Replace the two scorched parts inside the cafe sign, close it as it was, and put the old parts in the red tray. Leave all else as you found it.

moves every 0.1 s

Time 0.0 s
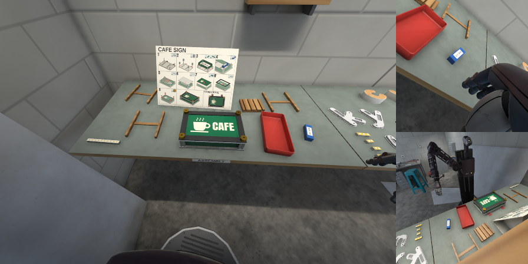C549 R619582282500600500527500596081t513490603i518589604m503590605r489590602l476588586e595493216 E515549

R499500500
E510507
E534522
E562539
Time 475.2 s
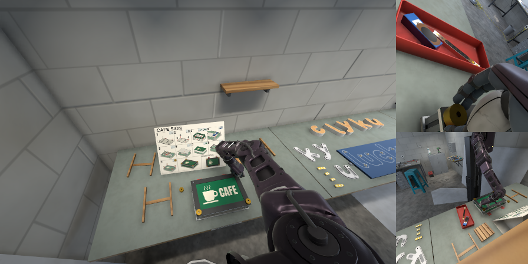C542 R558676355500600500587500451027t512519604i520559606m505559605r492534555l482533550e550586317 E472542

R500499498500450500500
R500499496499448500500e531483498
R499500497499447500500e537492490
R498500499500447501500e539496485
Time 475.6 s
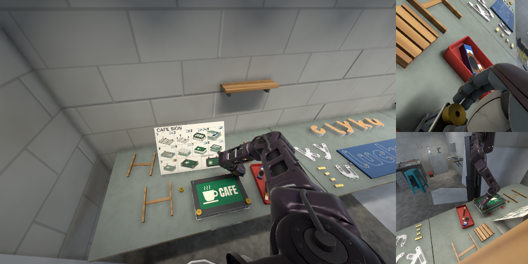C542 R558675355501600499595500532028t512519604i520559606m505559605r492534555l482533550e563579317 E472542

R499499500501447501500
R499499499501447501500t501505500i500494500m500495500
R499499499500446500500
R499499499500448500500t500505500i500494500m500495500
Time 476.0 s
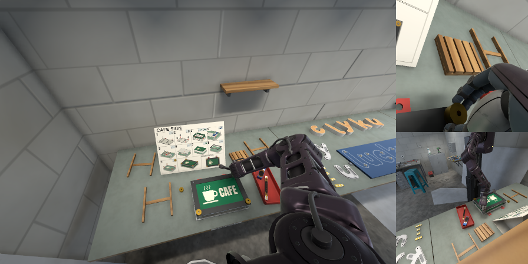C542 R557675355500600500545500590022t513522605i520556606m505557606r492534555l482533550e577575311 E472542

R500500499500462500500t500501500i500498500m500499500
R500500499500480500500t500505499i500496499m500497499
R499500499501510500500t500509498i499493498m500495498r500500498l500500498
R499500500501537500500t500512496i499492497m500494497l501500498
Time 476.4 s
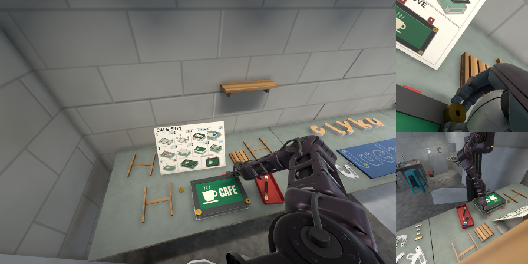C542 R557675355500600500513500599021t513523605i520556606m505556606r492534555l482533550e580575309 E472542

R499500500500550500500r500500497
R500500499500553500500t502511497l501501498e475511512
R500499499500554500500t503511497r500500498
R500499499500555499500r500500498l500500498
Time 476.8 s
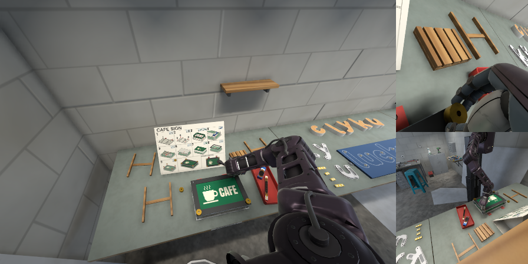C542 R558675355499600500580500560019t511523604i520555605m506555605r492534552l483533547e571579313 E472542

R500499499500554499500t503511497r500500498l500500498
R500499499500553500500e469514506
R500500498499553500500t503512497m499496499r500500498l500500498e464512507
R500500498499551500500t502510498i499495499m500497499l500500499e460511507
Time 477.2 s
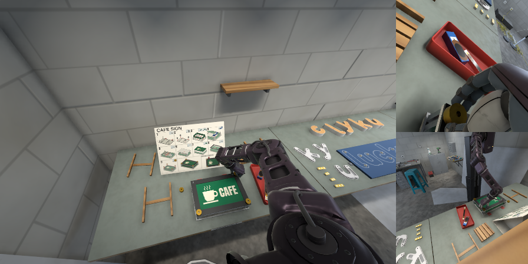C542 R558676355500600500600500495019t512523604i520554605m506555604r492533550l482533545e558585316 E472542

R499499498500537499500t501504499i500498500m500499500r500500499
R499498499501519499500t499496500i500505500m501504500r500500501l500500501e480504502
R500498499501489500500t500494500i500506500m500504500
R500498500500463500500i500505500
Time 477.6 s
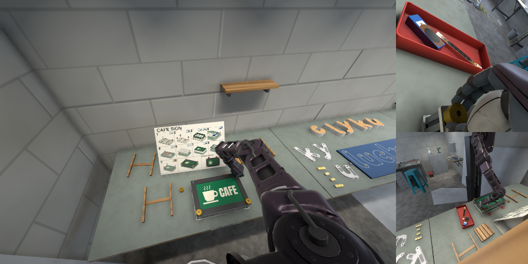C542 R558676355500600500591500460021t512522604i520556605m506556604r492533550l482533545e551586317 E472542

R501499499500449500500r500500501
R500500498500446500500
R499500498500447501500e535490492
R499499498500447501500e539495486
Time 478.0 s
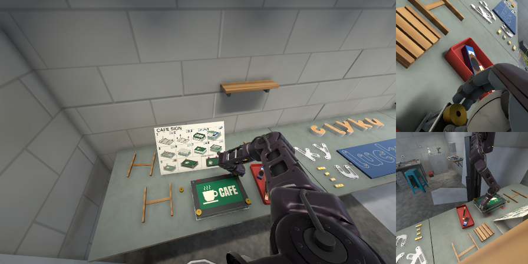C542 R558676355500600500597500525026t512520604i520558605m505558604r492533550l482533545e563579317 E472542

R499499499500447500500r500500502l500500501
R499499499500447500500t500503501i500496501m500497501r500500505l500500505
R499499499500447500500t500504501
R500499499501448501500i500495500m500496500
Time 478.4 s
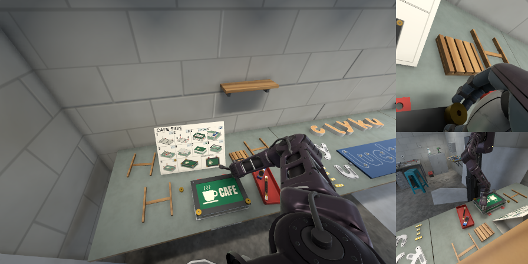C542 R557676355500600500544500590023t512521604i521557606m505557605r492533555l482533549e576576311 E472542

R500500499500461501500t500505500i499500499m500501500l500500501
R500500499500481500500t500502499i499496499m500498499
R499499500500510500500t501506498i499493498m500496498r500501499l500500499
R499499501501537500500t501509497i499490498m500493498r500500498l500500498
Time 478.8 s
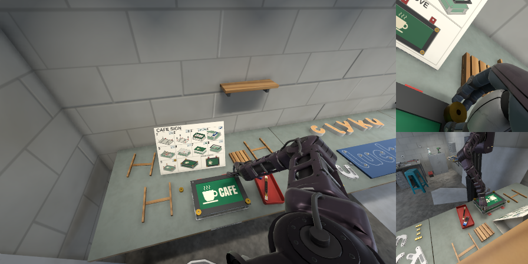C542 R557676355500600500511500599021t513523605i520557606m505557605r492533555l482533550e580575309 E472542

R499500500500550500500t501508498i499492498m500495498r500500497l501500498e478509512
R500499499500553500500t502510498m500495499l501500498
R500499499500554499500t502511497r500500498l501500498
R500499499500554499500t502512497i498493498m500494498r500500498e470513510
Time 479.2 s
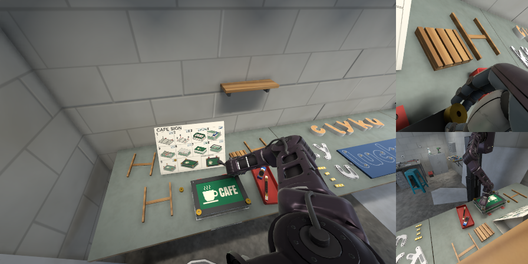C542 R558675355499600500579500561019t512523604i521554605m505555605r492533552l483533547e571579313 E472542

R500499499500554499500r500500498l500500498
R500499499500554500500t502512497r500500498l500500498
R500500498500553500500i499493498r500500498e466514506
R500500497499551500500t502510498i499494499m500496499l500500499e460511507
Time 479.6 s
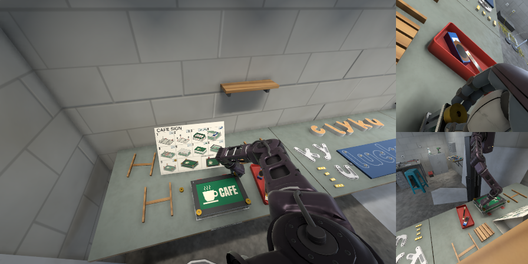C542 R558676355499600500600501497019t512523604i520554605m506555605r492533550l482533545e558585316 E472542

R499499499500538500500t500503499i500499500m500499500r499500500
R499499500500519500500t499497501i500505501m500503501r500500502l500500501e481506502
R500499499500490500500t500494500i500506500m500504500
R500499499501463499500i500506500m500505500
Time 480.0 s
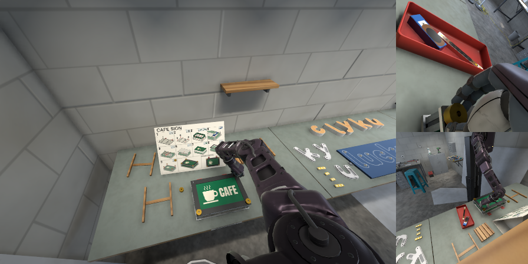C542 R558676355500600500590500456019t511524604i520555606m505555605r492533551l482533545e551586318 E472542

R500499499501449500500r500500502l500500502
R500499498500447500500i500502500
R499499498499447500500t501500500e534491491
R499499498500447500500r500500501l500500501
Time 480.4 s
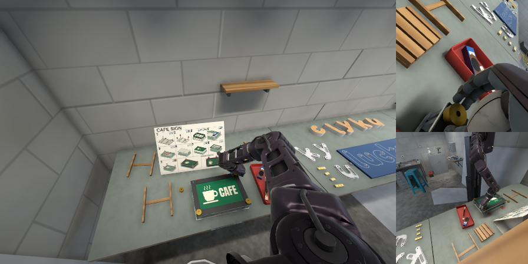C542 R558676355500600499594500535027t512520604i520560605m506559605r492533553l482533547e564579317 E472542

R500499499501447501500r500500501l500500501e537495484
R499499500500447501500t501504501i500495500m500496501r500500503l500500503
R500499500500447500500i500494500
R500499499500449500500t500504500m500495500
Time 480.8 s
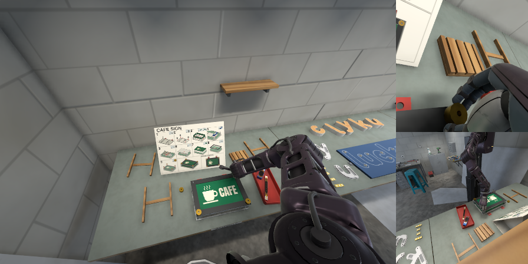C542 R557676355500600500542500591023t513522605i520557606m506557606r492533555l482533550e577576311 E472542

R500500499500463500500t500501499i500498499m500498499
R500500499500478500500t500506498i499497499m500496498r500501499l500500499
R499499499501490501500t501510498i499494499m500494498r500500498l500500498
Rt500508498m500495498r500500497l501500498
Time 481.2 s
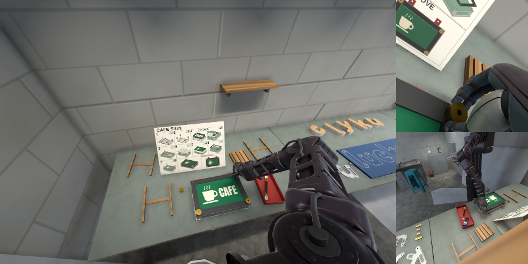C542 R557676355500600500505500600018t513524604i520555605m505555605r492534555l482533549e582575307 E472542

R500499500500500500500l501500498
Rr500500497l501500498
Ri499495498l500500498
R499499499500502500500r500500498l500500498
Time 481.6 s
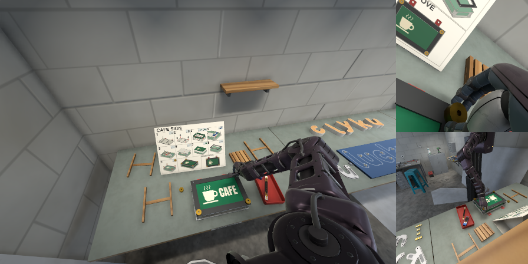C542 R558676355500600500505500600019t513524604i520555606m506555605r492533552l483533547e582574307 E472542

R499499499500519500500r500500498l500500498
R499499500500540500500e484505510
R499499499500551500500t501509498i499495499r500500498l500500498
R499499499500553499500
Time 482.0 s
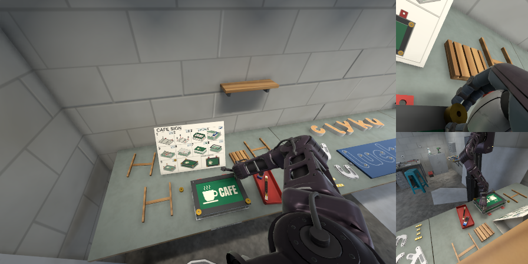C542 R557676355499600500541501591020t512523604i520555605m506555605r492533550l482533545e576576311 E472542

R500500499500553499500t503511498r499501498l500501499e472512511
R500499499500553499500t503512497i499494498m499494498l500501499
R499499499500553499500t502510497
R500499499500553500500t502511497i499495498m500494498r500501499l500501499
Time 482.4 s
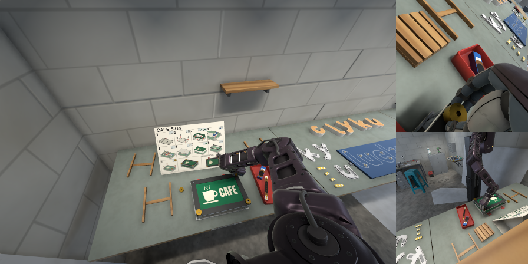C542 R558676355500600500593500537016t512525604i520553605m505554605r491534548l482534544e565582314 E472542

R500500498500553500500e465512508
R500500498500551500500t501509498i499495499m500496499e460509508
R499499500500538500500t500503499i500500501m499500500r500500501l500499501
R499499501500519500500t501497500i500504501m500503501r500499502e481506502
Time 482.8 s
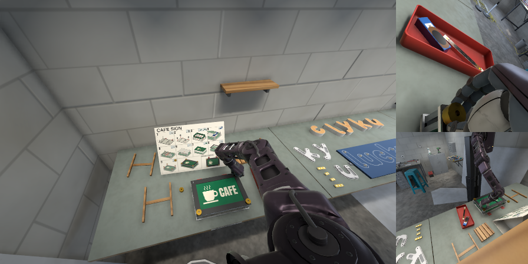C542 R558676355500600500591500459015t510526604i520553605m505553605r492535547l482535543e551587317 E472542

R500499500500489500500t502495500i500505500m500505500
R501499500501464499500
R501499499500451500500
R500499497500447500500
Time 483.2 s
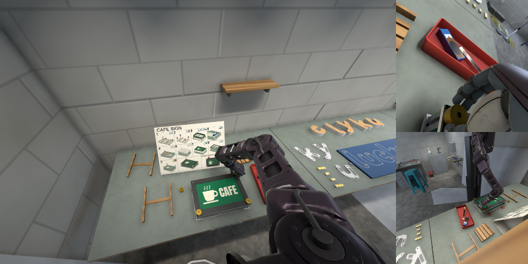C542 R558676355500600500600500496024t512521604i520557605m505558605r492534549l482534544e557581318 E472542

R499499497500447501500i500501500e535490491
R499500498500448501500
R499499500500448500500l500500501
R499499499500447500500t500503500i500496500m500496500r500500506l501499506e533495484
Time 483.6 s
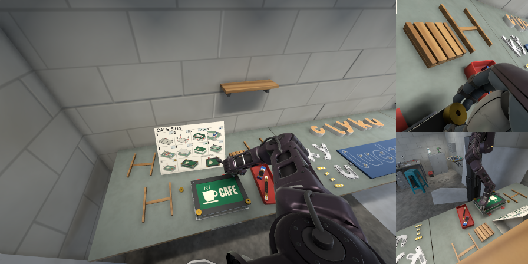C542 R557676355500600499574500567025t512521604i520558605m505558605r492534549l482534544e570577314 E472542

R500499499501447500500
R501499499501449501500i500496500m500496500
R500500499500462500500t500500501i499500500m501500500
R499500499500481500500t500505499i500498499m500498499
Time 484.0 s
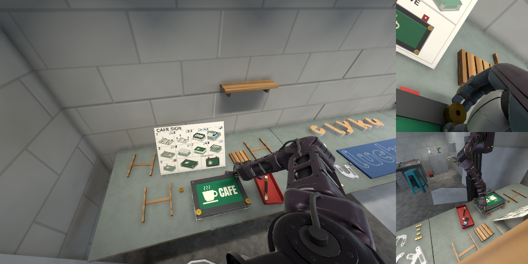C542 R557676355500600500515500599022t513522604i520557606m505556605r492534555l482533550e580575308 E472542

R498500499500510500500t501509497i499495498m500496498r500500497l500500498
R499499500500536500500t501511497i500494498m500495498e485506509
R499499500500549500500i499494499m500494498
R499499500500552500500r500500498l501500498
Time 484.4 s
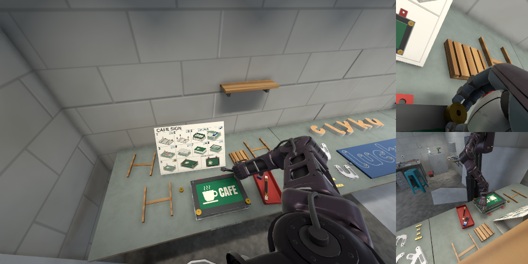C542 R557676355500600500541500591020t512523604i520556605m505556605r492534553l482533548e576577310 E472542

R499499500500552500500t503510498r500500498e473511512
R500499499500553499500r500500498l501500498
R499499500500553499500t503510498i500495499m500495499r500500498l500500498
R499499500500553499500
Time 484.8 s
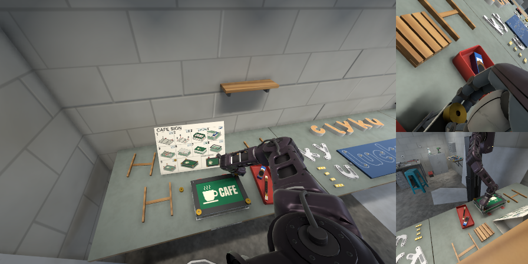C542 R558676355500600500592500538018t511524604i520555605m505554604r492534551l483533546e566582314 E472542

R500499499500553499500r500500498l500500498e467514506
R500500498499551500500t504510498i499496499m500496499e462510507
R499499499500538500500t502504499i499498499m500499499r500501500l500501500
R499499500500523500500t499497500i500503500m500503500r500500501l500500501e477505502
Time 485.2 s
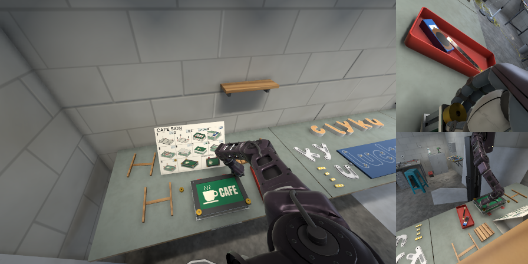C542 R558676355500600500593500463015t512526604i520553605m505554605r492534549l483533544e553587316 E472542

R500499499500510500500t499494500i500505500m500504500
Rt499493500i500506500m500506500
Rt500492500i500508500m500508500r500500502l500500501
Rt501494500r500500503
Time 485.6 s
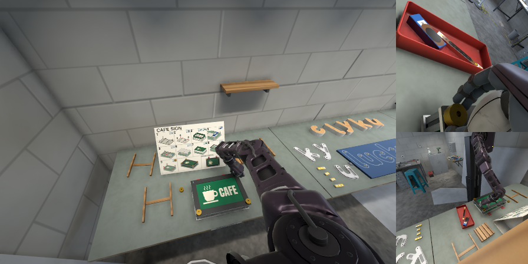C542 R558676355500600500589500455029t511518604i520560605m505560605r492534550l482533545e549587317 E472542

Rr500500503l500500503
R499498498t502499500r500500503l500500503
R500495498r499500503l500500503
R499492499r500500502
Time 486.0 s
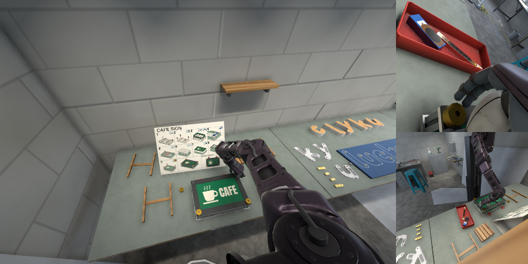C542 R558675355500600500589500455036t512515604i520563605m505564605r492534554l482533548e550586317 E472542

R497488499500498500500l500500502e505485506
R490486497500492500500t500499500i500501500m500501500r500500501
R479486494500482500500
R467489491500471500500
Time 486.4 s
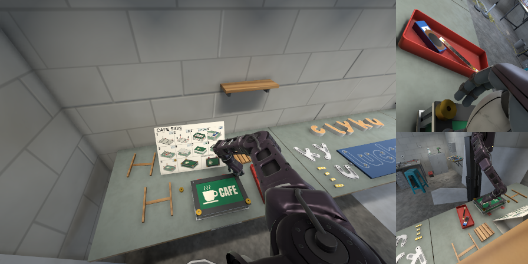C542 R553670354500600500594500467037t513515604i520564605m505564605r492534555l482533550e553579320 E472542

R457490490500462500500
R451492489500457500500
R449494488500456500500e486489506
R449496488500456500500e481491506
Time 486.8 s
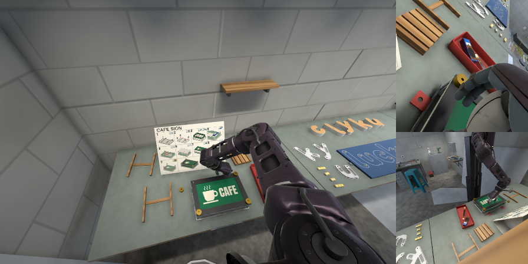C542 R537667351500600500598500518038t513514604i520564605m505565605r492534556l482533550e550573322 E472542

R449498488500456500500e479493505
R450499488500456500500e485500502
R450499489500456500500e490504500
R451500489500456501500e493506499
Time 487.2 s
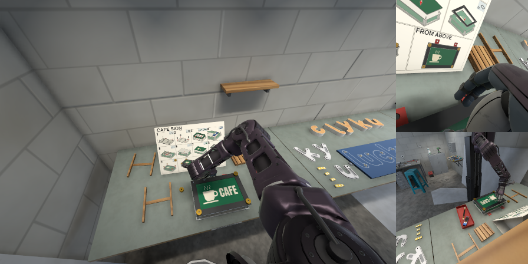C542 R513666346501600500561500579038t513514604i520564605m505565605r492534556l482533550e543573324 E472542

R450500488500456501500e495508498
R451502488500457500500e496511497
R453508489500458500500e498516495
R458518491500463501500e497523492
